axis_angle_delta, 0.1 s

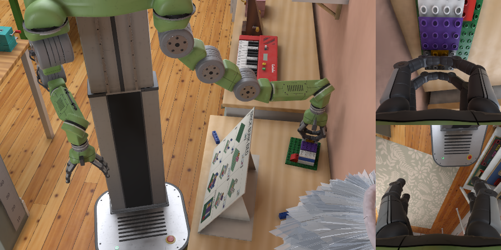R 158 -168 809, 1 0 -100, 0 100 0, 126, tips 18 -74 147, 18 74 147, -18 74 147, -18 -74 147. L 97 752 776, 1 0 -100, -47 -88 -1, 0, tips 19 7 128, 18 -3 128, -18 -5 131, -18 5 131. Base. Camera 1345 42 2109, -72 11 -68, 17 99 -2

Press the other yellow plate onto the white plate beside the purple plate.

right position: 0.0 0.1 0.1; rotation: -0.95 -0.30 0.01 0.1; thumb: 0.0 0.0 0.0; ring: 0.0 0.0 0.0
left position: -0.1 -0.3 -0.9; rotation: -0.40 0.91 0.14 0.9; thumb: 0.0 -0.9 -0.4; index: 0.0 1.4 -0.7; middle: 0.0 1.7 -1.1; ring: 0.0 -1.7 -1.3
base: 0.0 0.0 0.0
